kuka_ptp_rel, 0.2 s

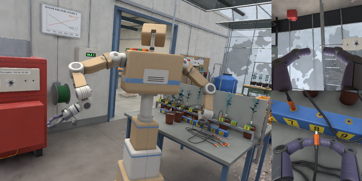R joints -35 51 -72 68 72 -34 -165, 13 -612 43, 50 -61 -62, -78 -62 -1, 7, tips 0 -13 129, 0 11 130. L joints -47 68 -100 89 70 -74 78, -277 680 211, -18 84 -51, -98 -21 0, 25, tips 0 21 130, 0 -20 131. Torso joints 679. Base. Camera -1285 517 625, 94 -30 -18, -29 -95 9

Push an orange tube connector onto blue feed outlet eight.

R: PTP_REL {A1 -1.92, A2 11.93, A3 3.43, A4 22.27, A5 -6.16, A6 -13.72, A7 5.12}
R: GRIP(0.0)
R: SET_thumb({thumb_x 0.0, thumb_y 3.7, thumb_z -2.8})
R: SET_index({index_x 0.0, index_y -4.2, index_z -4.9})
L: GRIP(24.6)
